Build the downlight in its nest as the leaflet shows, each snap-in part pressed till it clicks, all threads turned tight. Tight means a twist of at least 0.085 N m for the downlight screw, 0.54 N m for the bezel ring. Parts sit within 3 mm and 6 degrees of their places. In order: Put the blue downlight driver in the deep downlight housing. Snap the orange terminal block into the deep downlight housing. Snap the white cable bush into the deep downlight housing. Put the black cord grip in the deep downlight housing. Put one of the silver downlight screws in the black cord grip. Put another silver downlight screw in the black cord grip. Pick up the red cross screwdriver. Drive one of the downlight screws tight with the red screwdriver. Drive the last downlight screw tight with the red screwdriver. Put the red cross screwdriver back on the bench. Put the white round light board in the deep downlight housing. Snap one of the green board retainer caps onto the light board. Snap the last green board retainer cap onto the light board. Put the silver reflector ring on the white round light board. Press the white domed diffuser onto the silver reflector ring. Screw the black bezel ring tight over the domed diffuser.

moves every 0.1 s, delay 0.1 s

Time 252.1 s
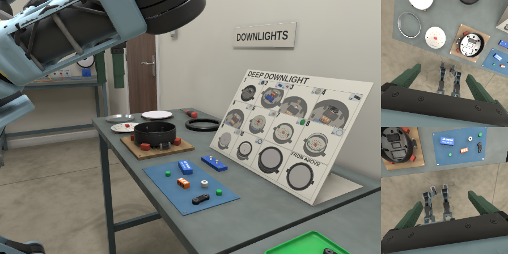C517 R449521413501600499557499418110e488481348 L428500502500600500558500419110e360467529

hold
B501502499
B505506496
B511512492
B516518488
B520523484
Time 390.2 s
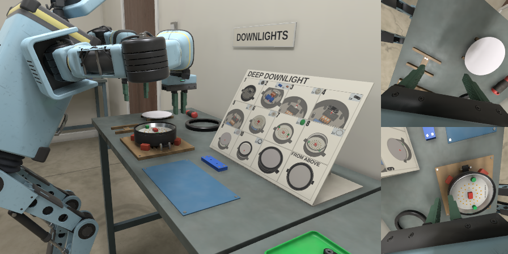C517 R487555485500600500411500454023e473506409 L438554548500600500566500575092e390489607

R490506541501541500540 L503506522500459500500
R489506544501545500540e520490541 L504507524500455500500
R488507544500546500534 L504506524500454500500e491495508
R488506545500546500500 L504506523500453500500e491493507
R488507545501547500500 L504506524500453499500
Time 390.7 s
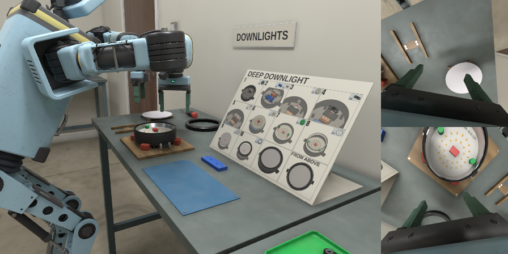C517 R482558506501600500403501526095e484502429 L440558560500600500496500600100e385488611

R488507545501548500500 L504507524500453500500
R488507546501548500500 L504507525500452500500
R488507547501549500500 L504507525500451500500
R487507548501550500500e502497550 L504507525500450500500
R487507549501551500500e498496550 L504507526500450500500
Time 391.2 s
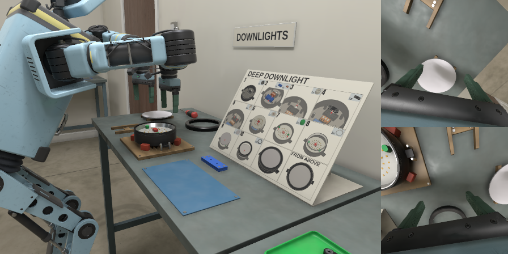C517 R475561531500600500460500592100e489501455 L442561573500600500419500559100e381487615

R487507549501551500500e495499550 L504508526500449499500
R487509548500551501500e492501550 L504510526500449500500e495497503
R488511548500551501500 L504513525500450500500
R489514543501545500500 L504515523500455500500
R492518531501533500500 L503517517500466500500
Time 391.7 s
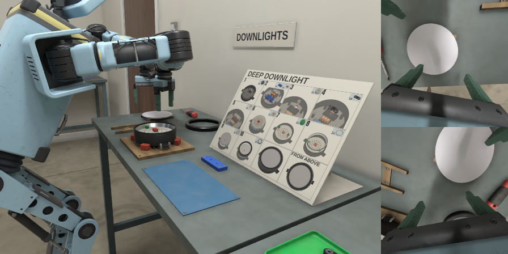C517 R468566557500600500552500585100e485500483 L444566587500600500405500468100e378486618

R495517518500520500500 L502516511500478500500
R499512507500509500500 L501511504501490500500
R500505501 L500505501
R500502499 L500502499
hold
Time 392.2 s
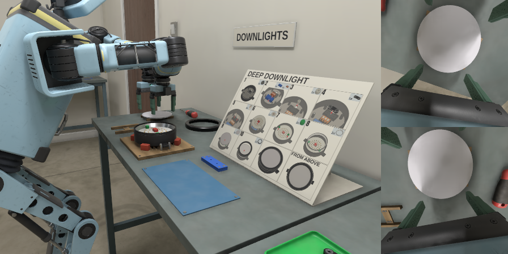C517 R466573567500600500578500563100e482504493 L445573593500600500423500436100e379489618

hold
hold
hold
R503504501 L500505504
R506509502 L499510507
R505512501 L499513506
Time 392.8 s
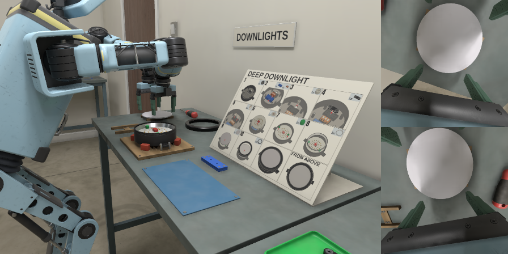C517 R466574567500600500578500563100e482505493 L445575593500600501423501437100e379490618

R503512501 L500512503
R501508500 L500508501
L500504500
hold
R500501500
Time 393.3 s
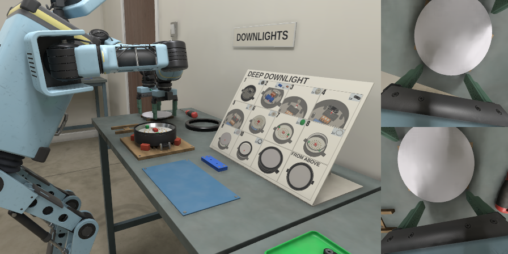C517 R468578567500600500578500563100e482508493 L445579595500600501423500437100e379493619

R500501500500500500466 L500500500500500500466
hold
hold
hold
L503499495
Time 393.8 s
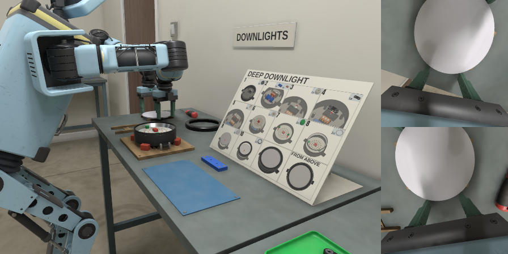C517 R468579566500600499578500563067e482508493 L444579596500600501423500436067e379493619

hold
hold
hold
R496498504 L503498495
R496491504 L503491495
R496483504 L503483495
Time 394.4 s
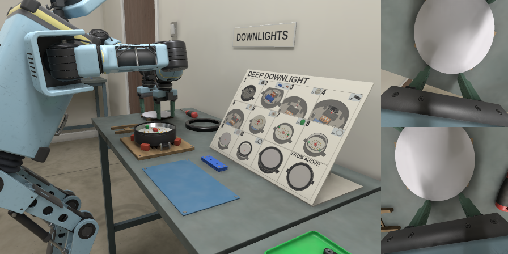C517 R468578566501600499578500563067e482507493 L444579596499600502423500436066e379493619

R496477504 L502477495
R496475504 L502475495
R497474504 L503474496
R497474504 L503474496
R497476504 L503476496
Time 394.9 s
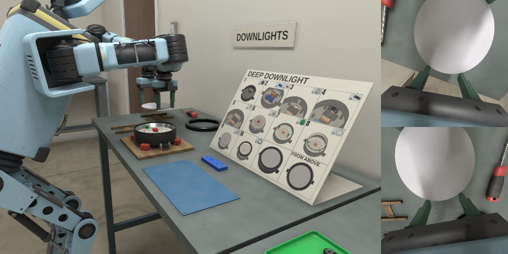C517 R468566566501600499578500563067e482502492 L444567596499600502423500436066e377487619

R497479504 L503480495
R497487504 L503488495
hold
L503498495
hold
B500500499
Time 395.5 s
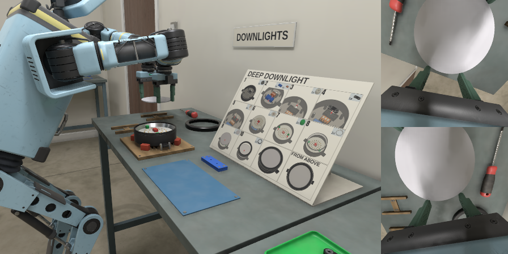C517 R468560566501600499578500563067e482498492 L444561596499600502423500436066e375483619

B497497492
B491493480
R497498502502500501500 B484488465
B479483452
L502498493 B474480441
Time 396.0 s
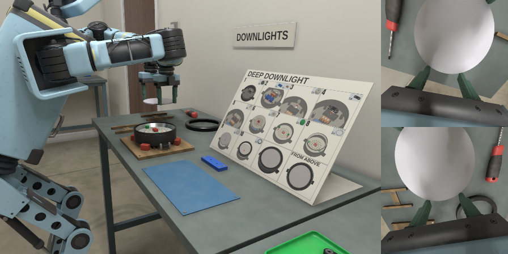C517 R472560552501600498582500557067e480498480 L450561583499600502418500442066e381483613

B471478434
B468476429
R496498504 B468476427
B468477429
B471478434
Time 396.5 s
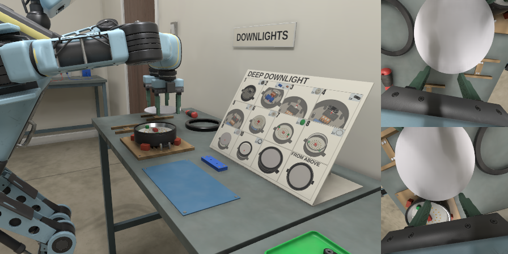C517 R476560499501600499594500534067e466498429 L463560535500600502406500465066e403483583

B474481442
B479484452
B485488465
B491493479
hold
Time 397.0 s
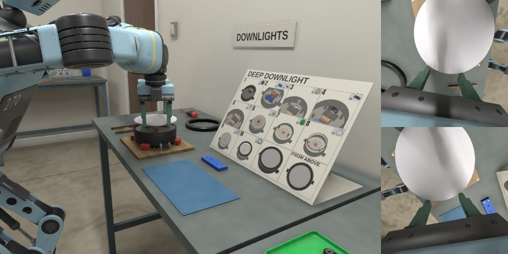C517 R470559462500600499599500516067e446498392 L464560500500600502401501483066e415483555

hold
hold
hold
hold
hold
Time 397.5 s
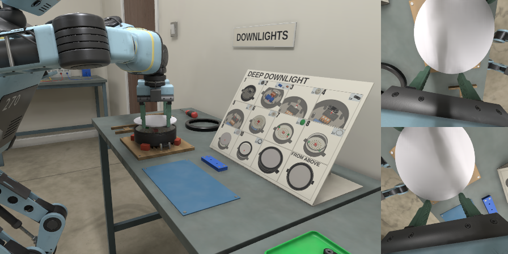C517 R470560461500600498599500515067e444498390 L464560499500600502401500484066e416483554

hold
R498501506 L499501495
R498503506 L499503495
R498503505 L499504495
R498503505 L500503495
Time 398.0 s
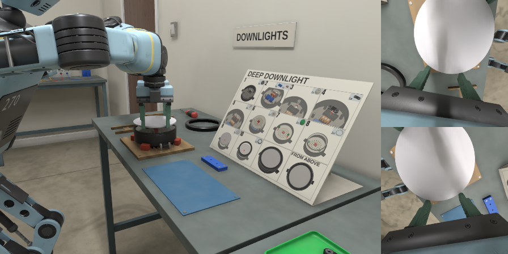C517 R470561461500600498599500515067e444499390 L464561499500600502401500484066e416484554

R499502505 L500501495
L500500495
hold
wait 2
R499503506 L500503496
R499507506 L501507496
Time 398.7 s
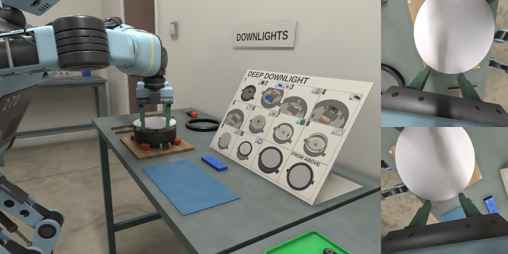C517 R469562462500600498599500515067e444499390 L463563499500600502401500483066e416484554

R500508506 L501507496
R500505505 L501505495
R499503505 L500503495
R499502505502500500519 L500502495498500500520
L500501495
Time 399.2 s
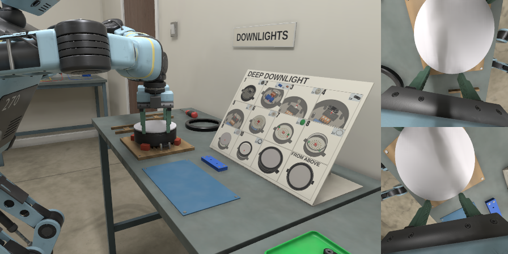C517 R470565462500600498599500515067e445501391 L464566500500600502401500484066e416486554

hold
hold
L500499500
R499495500 L500494500
R499490500 L500490500
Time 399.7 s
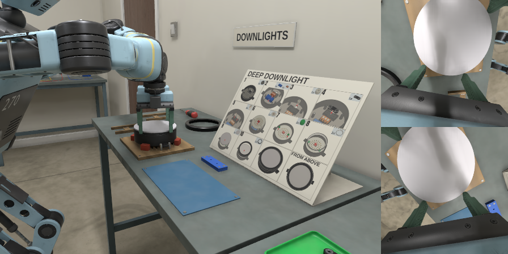C517 R469565463500600500599500515086e445501391 L464566499500600500401500484086e417486554

R500491500 L500492500
hold
hold
R501500500500500500466 L500500500500500500466
R500500500
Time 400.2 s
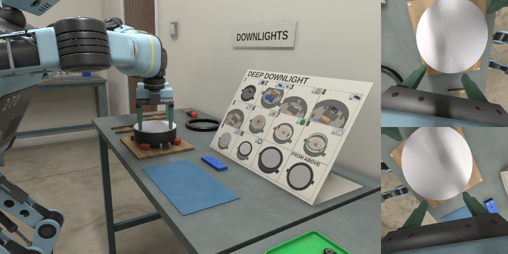C517 R469562463500600500599500515086e445500391 L464563498500600500401500484086e416485554

L500500500
hold
hold
hold
L500501500
R500503500 L500503500
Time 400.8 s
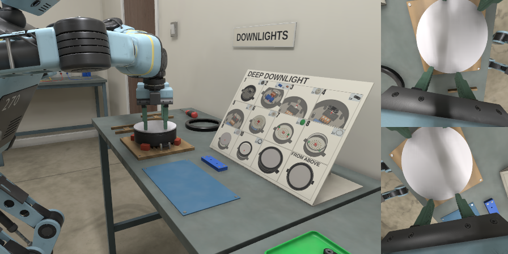C517 R469562463500600500599500515052e445500391 L464563498500600500401500484052e416485554

R500506500 L500506500
R500507500 L500507500
R500507500 L500507500
R500508500 L500508500
R500510500 L500510500
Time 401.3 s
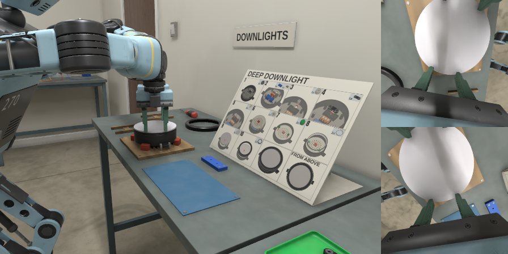C517 R469564463501600500599499515052e445501391 L464565498500600500401500484052e416486554

R500510500 L500510500
R500510500 L500510500
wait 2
R500503500 L500503500
R500497500499500500540 L500496500500500500540
R500495500499500500540 L500495500500500500540
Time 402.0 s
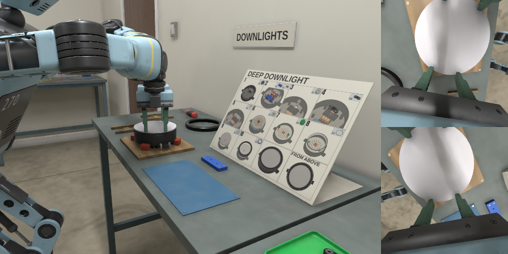C517 R469564463500600501599500515052e445501391 L464565498500600500401500484052e416487554

R500496500500500499540 L500496500500500499540
R500499500500500499530 L499499500501500499529
R500500500
hold
hold
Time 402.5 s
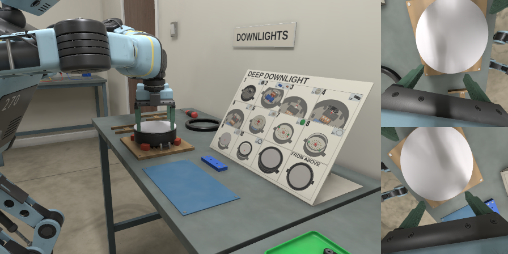C517 R469563463501600500599499515096e445500391 L464564498501600500401501484096e416485554

R500503500 L500503500
R500506500 L500506500
R500506500 L500506500
R500503500
L500501500
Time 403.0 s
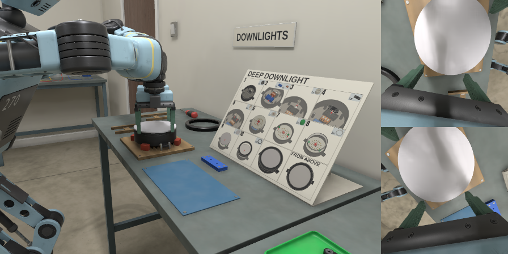C517 R469565463501600500599499515096e445501391 L464566499501600500401501484096e416486554

R500501500500500500470 L500500500499500500470
hold
R500500500
hold
L500500495
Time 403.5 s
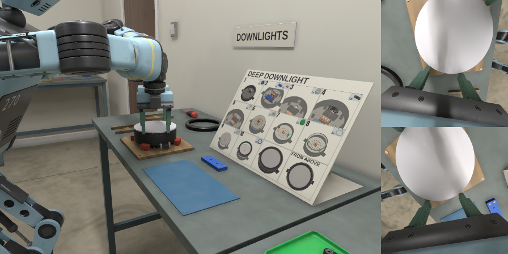C517 R470565462500600499599500515067e445501391 L464566500501600500401501483067e416487555

hold
L500500495499501500500
R499498504 L500498495
R499497504 L500497495
R499495504 L500496495
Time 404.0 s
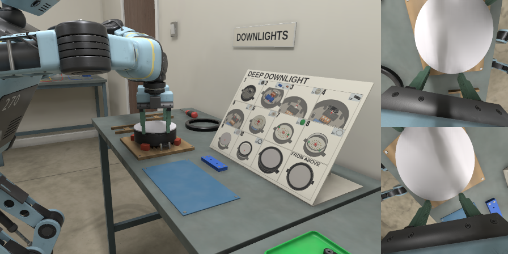C517 R470565462500600498599500515067e445501391 L464566500500600501401501484066e416486554

R499495505 L500496496
L500496496
hold
R499498504 L500498495
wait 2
R499501504 L500501495
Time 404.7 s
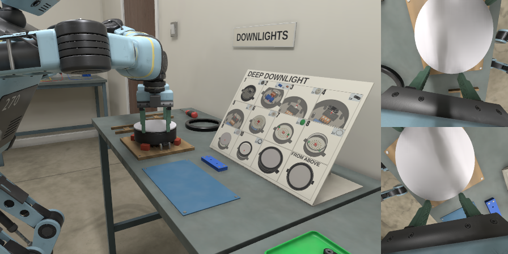C517 R470564462501600498599500515067e445501391 L464565500500600501401501484066e416486554

R499503504502499500523 L500504495498500500524
hold
L500500496499501500500
hold
R500499500 L500498500
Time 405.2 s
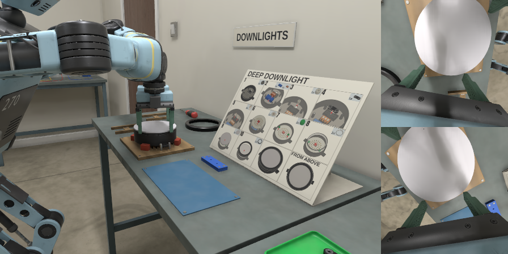C517 R469565463501600500599500516090e445501391 L464566498500600500401500484090e417487554

R500490500 L500489501
R500480500 L500479500
R500475500 L499474500
R501477500 L500475500
R500486500 L500484500
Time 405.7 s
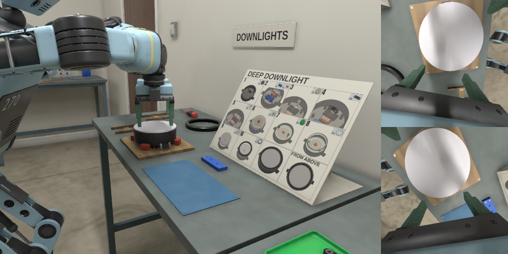C517 R469558463501600500599499516090e444498391 L464558498500600500401500484090e415483554

hold
hold
hold
R500500500 B503498500
B512491498
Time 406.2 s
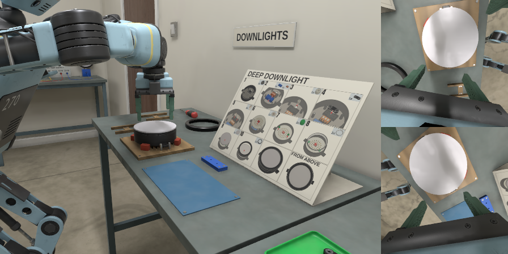C517 R469554463501600500599499516090e444497391 L464554498500600500401500484090e414481555

B524483497
B532477496
L504502499 B532476495
B525481496
B513490498
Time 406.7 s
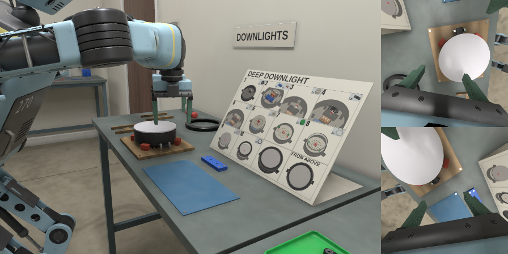C517 R485555453500600500599500515090e457497382 L480555489500600500401500485090e429481547

hold
hold
hold
hold
hold
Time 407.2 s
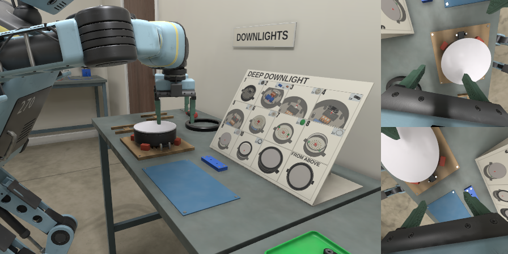C517 R486554452501600500599499514090e460497380 L481554488500600500401500486090e433481545

hold
hold
R500500488 L503503510500498500460
R500500473 L507506521500496500460
R501500460 L511509531500493500460
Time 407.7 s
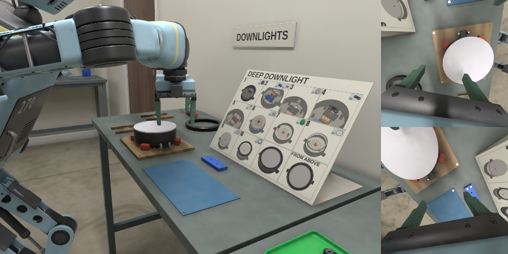C517 R486554449501600500599499514090e460497378 L482555491500600500401500484083e433482545

R501500452 L513510539500491500464
R500500447 L514512543500491500500
R500500446 L515512544500491500500
R500500447 L515512544500491500500
R500500447e478501461 L515513544500491500500
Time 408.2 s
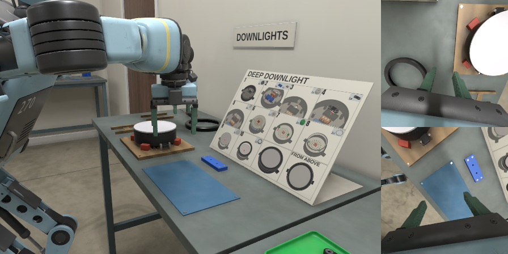C517 R487554422501600500599499514090e453498355 L489561512500600500405500468040e430487555

R500499447499500500500e476501463 L514517543501491500500
R501499446e475501466 L513519538501491500500
R501500446 L509521527500494500500
R500500449 L506519516500497499500
R499501457 L502514507
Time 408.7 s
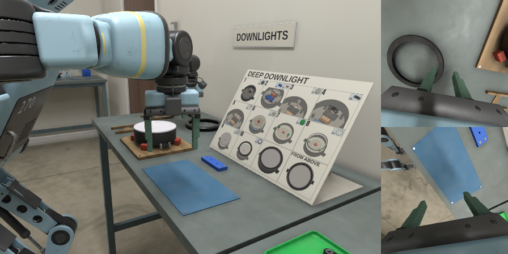C517 R487554393501600500599499515090e440499335 L496571531500600500411500455040e428494561

R500500468 L501507501
R501500483
L500501500
R500500500
hold
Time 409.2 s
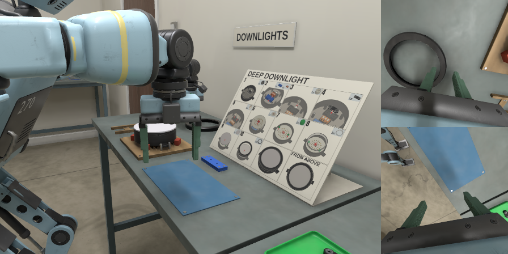C517 R487554382501600500599499515090e432501327 L496574532500600500411501454040e428496561

hold
hold
L499505504
L498511508
L498514507
L499514503
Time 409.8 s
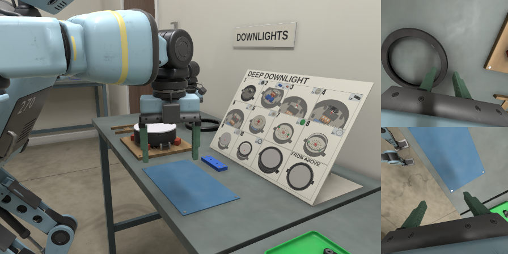C517 R487554382501600500599499515090e432501327 L495577535501600500411501454040e428497562

L500509501
L500504500
hold
hold
L500500500500500500460
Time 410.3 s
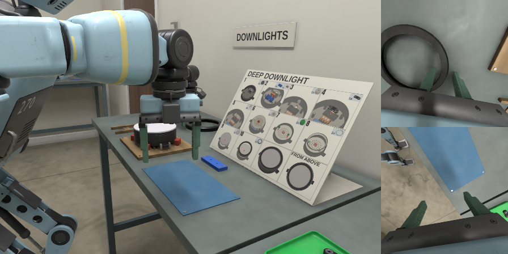C517 R487554382501600500599499515090e432501327 L495580535501600500411501454040e428499563

hold
hold
hold
L500498500
L500487500
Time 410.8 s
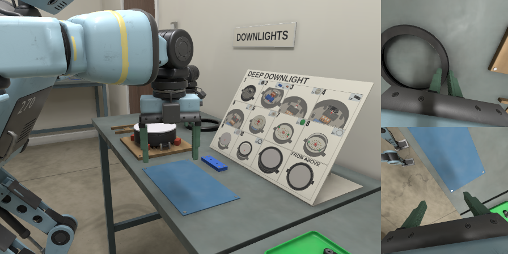C517 R487554382501600500599499515090e432501327 L495580535501600500411501454015e428499563

L499474499
L493464492500503500500e494478502
L485460483500506500500e492473502
L476467473500510500500
L469479465500513501500
